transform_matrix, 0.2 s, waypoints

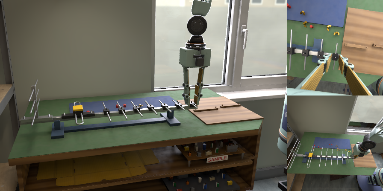R 522 -209 896, 0 0 -100, -100 -2 0, 33. Base. Camera 1046 933 1293, -23 -93 -29, -97 24 0
matrix: 0.022 -1.000 0.003 0.522 -1.000 -0.022 -0.003 -0.209 0.004 -0.003 -1.000 0.896; gripper: 0.033
base: 0.000 0.000 0.000

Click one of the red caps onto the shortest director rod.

matrix: 0.030 -1.000 0.003 0.528 -1.000 -0.030 -0.003 -0.214 0.004 -0.003 -1.000 0.916
